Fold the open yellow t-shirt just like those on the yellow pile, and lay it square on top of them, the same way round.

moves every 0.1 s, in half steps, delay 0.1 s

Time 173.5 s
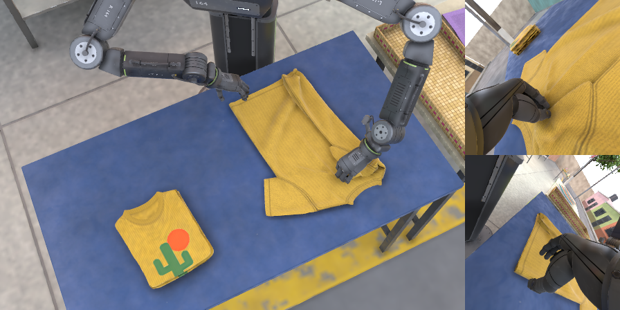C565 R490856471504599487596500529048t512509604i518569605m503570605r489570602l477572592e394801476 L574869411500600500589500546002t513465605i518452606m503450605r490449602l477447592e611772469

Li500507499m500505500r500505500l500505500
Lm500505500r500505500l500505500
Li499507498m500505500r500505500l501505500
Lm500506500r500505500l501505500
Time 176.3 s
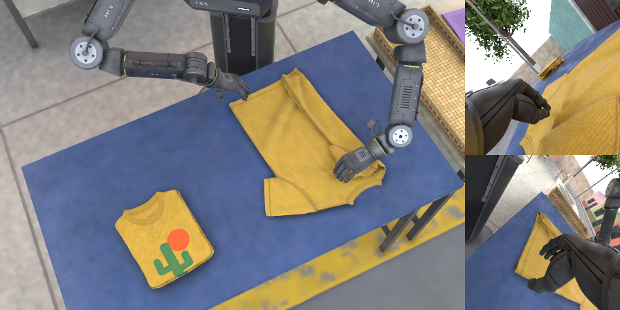C565 R490856471504599487596500529048t512509604i518569605m503570605r489570602l477572592e394801476 L567864408456587478577549540000t512463604i518457606m503458605r490458602l477456592e609792482

hold
L499498501
hold
L499494501501500496500t500503501i501496501m500494501r499494501l499494502
L499488499501502493500t500519502i501481502m499479502r499480502l498483502
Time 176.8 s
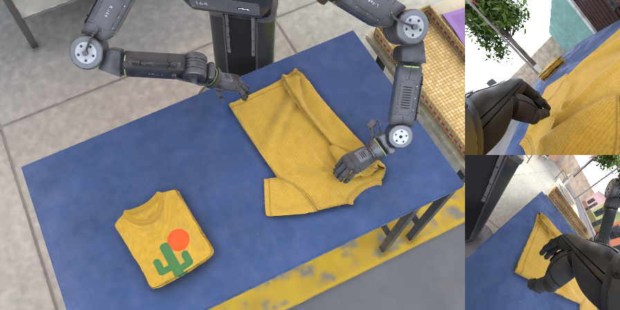C565 R490856471504599487596500529048t512509604i518569605m503570605r489570602l477572592e394801476 L567864408455587478577550539000t512463604i518457606m504458605r490458602l477456592e609793482

L496480496504506490500t500531501i502473501m500469502r500472500l500473500
L493474493506510486500t500529499i500474499m500478499r501479499l502479499e507478487
L487468487509512480500i499484498m500486498l502485498e506476483
L480462483510514476500t501507499i498493498r500493499l502494499e504476479
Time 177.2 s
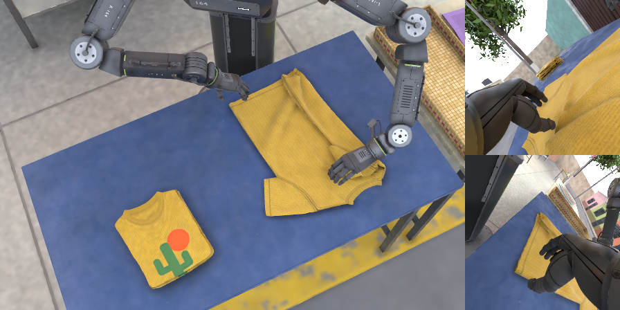C565 R490856471504599487596500529048t512509604i518569605m503570605r489570602l477572592e394801476 L567862407459589481581545538045t512489605i519432607m503431607r489433603l476432593e610790481

L475460480512516472500i499498499l500495499
L469462477512516472500
L466464474510518470500
L462466473509518472500r500499500
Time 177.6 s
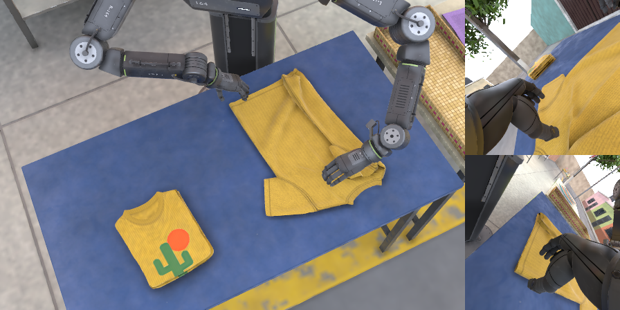C565 R490856471504599487596500529048t512509604i518569605m503570605r489570602l477572592e394801476 L564856404472595490590530533058t513496604i518426605m503426605r489426602l477425592e610785477

L454468470507518473500
L444470466507518473500
L439474464506516475500
L439478467506514477500
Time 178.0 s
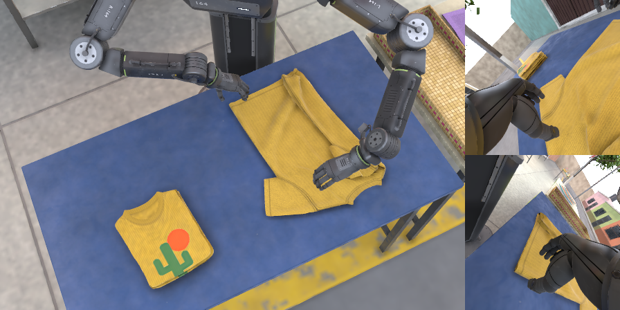C565 R490856471504599487596500529048t512509604i518569605m503570605r489570602l477572592e394801476 L557851399487599497596513524058t513496604i518426605m503426605r489425602l477425592e607785469

L449484474503510483500
L461488480502508487500
L476492490500506492500
hold
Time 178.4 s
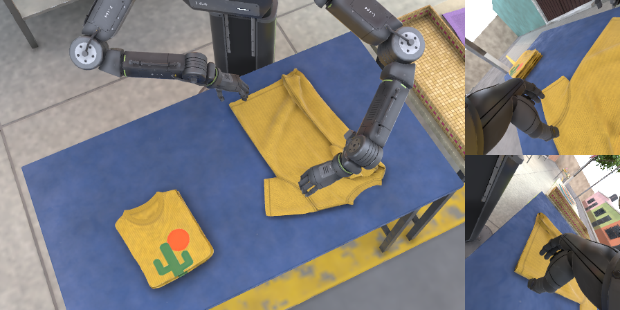C565 R490856471504599487596500529048t512509604i518569605m503570605r489570602l477572592e394801476 L548849394498600500598502517058t513496604i518426605m503426605r489425602l477425592e601788461

hold
L499498501
hold
hold
R499502501501498499500 L489498500
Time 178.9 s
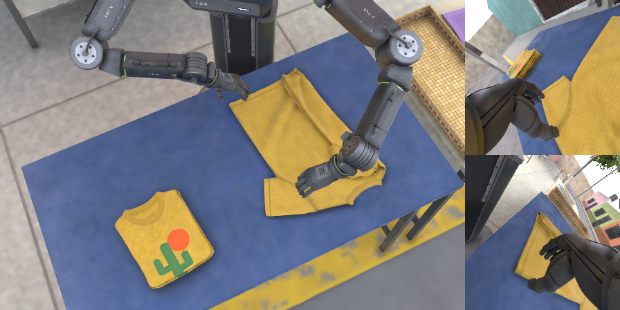C565 R490856471504599487596500529048t512509604i518569605m503570605r489570602l477572592e394801476 L547848393500600500599500516058t513496604i518426605m503426605r489425602l477425592e600789460

R500504503503498500500 L479498498500502500500
R501506501503496500500 L466502494
R501510501506496500500 L458504491500504500500
R503512500507494499500 L446510488500506500500
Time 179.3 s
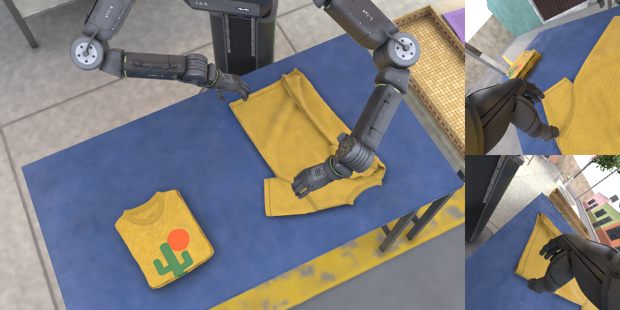C565 R491856471504599489595499531048t512509604i518569605m503570605r489570602l477572592e395801475 L543849392500600500599500515058t513496604i518426605m503426605r489425602l477425592e599790458

R504514501507494499500 L438514488500508500500
R506516503507492499500 L436520487500508500500
R506518503507492499500 L436524487500508500500
R503518503509492497500e513494487 L442528487
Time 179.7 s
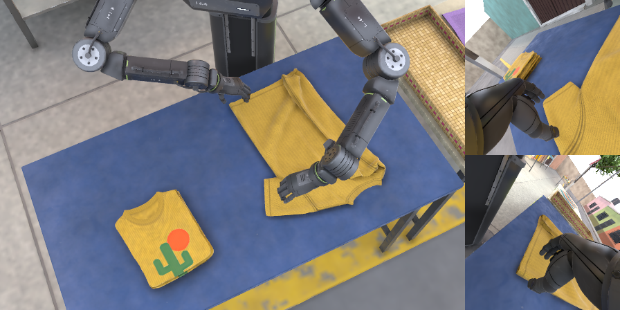C565 R492859471505600493594497534048t512509604i518569605m503570605r489570602l477572592e396801474 L534852390500600501599500510058t513496604i518426605m503426605r489425602l477425592e592794454

R503518503510492499500 L445532490499506499500
R504516501510492499500 L451536490499506499500
R506516503508492500500 L455538491499508499500
R506516503507492499500 L462538493499506496500
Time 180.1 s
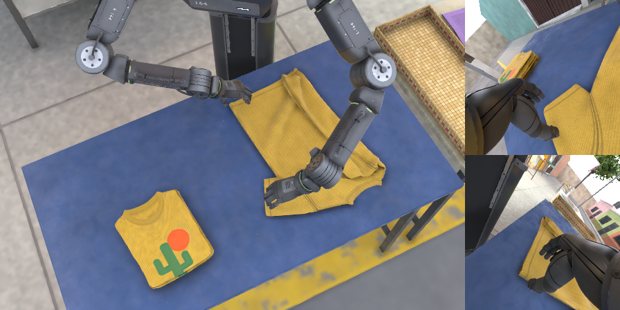C565 R492862471506600499592495539048t512509604i518569605m503570605r489570602l477572592e398800472 L525857387501600501600499507058t513496604i518426605m503426605r489425602l477425592e584798449

R503514503507494499500 L469536494499504496500
R503510503504496499500 L477532497499502496500
R501506501504496499500 L484524498
L492514500500502497500
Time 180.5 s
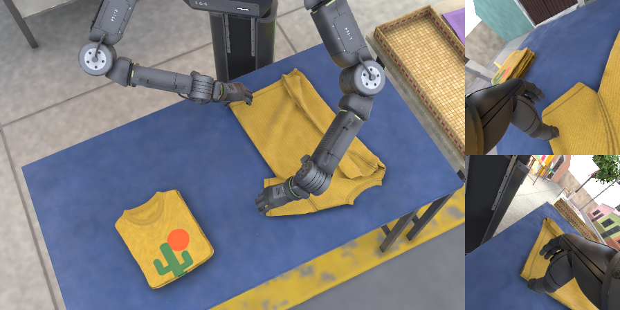C565 R493865471507600503591492542048t512509604i518569605m503570605r489570602l477572592e400801471 L520864386503600500600497504058t513496604i518426605m503426605r489425602l477425592e578801447

hold
R500500503
hold
hold
Lt501487500i500497500m500493500r500494500l501496498
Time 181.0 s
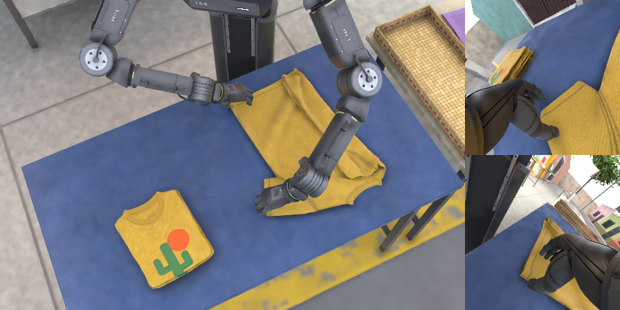C565 R493865471507600504590492543048t512509604i518569605m503570605r489570602l477572592e401802471 L519865386504600501600496503058t513496604i518426605m503426605r489425602l477425592e576802446

Lt501487501
Lt501488501i500497500r500495500
Lt501489500i500498500l499497499
Lt501488500i500498500r500499500l499497499
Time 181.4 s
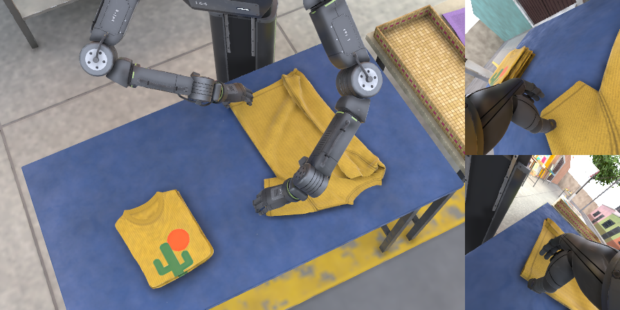C565 R493865472507600504590492543048t512509604i518569605m503570605r489570602l477572592e401802471 L519865386504600500600496503050t514483605i518423605m503419606r489420602l478424591e576802446

Lt501488499i500498500l499497499
Lt501491499i500498500l499496498
Li500498500
hold
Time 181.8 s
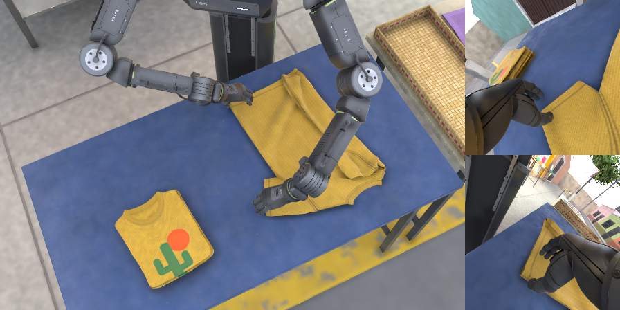C565 R493865472507600504590492543048t512509604i518569605m503570605r489570602l477572592e401802471 L519865386504600500600496503039t515470605i518420605m503419605r489419602l477421590e576802446

hold
Rt498488500i500488500m500488500r500487500l499491501
Rt498486500i501492502m499491502r499489502l499483501
Rt498488500i501492502m499490502r499489501l499483500
Ri500491501m500489500r500489500l501487499
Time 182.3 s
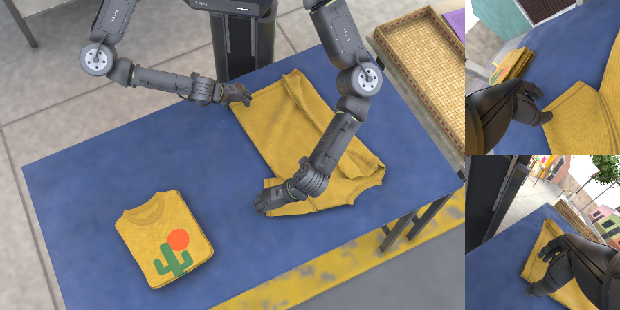C565 R493865472507600504590492543051t511498604i518561606m503561606r489560603l476560593e401802471 L519865386504600501600496503038t516469604i518419605m503419605r489419602l477421590e576802446

Ri499488499m501487498r501489499
Ri499489498
hold
hold
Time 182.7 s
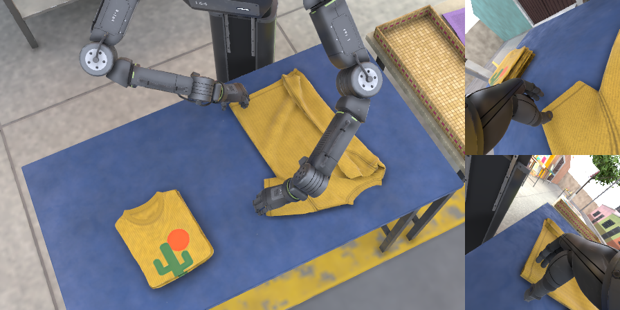C565 R493865472507600504590492543042t510495604i518549606m504549605r489549603l477551592e401802471 L519865386504600500600496503038t516469604i518419605m503419605r489419602l477421590e576802446

hold
R499504501 L500502503
R500508503 L500508503
R501514501 L499514501
R503518503 L499518501
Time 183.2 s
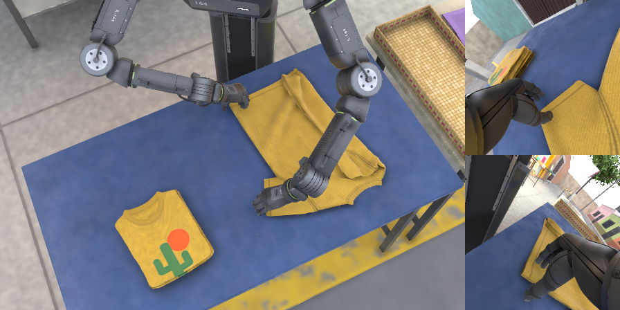C565 R493866472507600504590492543040t510495604i518548605m504548605r490549602l477550592e401802471 L519866386504600500600496503038t516469604i518419605m503419605r489419602l477421590e575802446

R503520503 L499518501
R503520503 L500518503
R501518501 L500516503
R501514501 L499512501
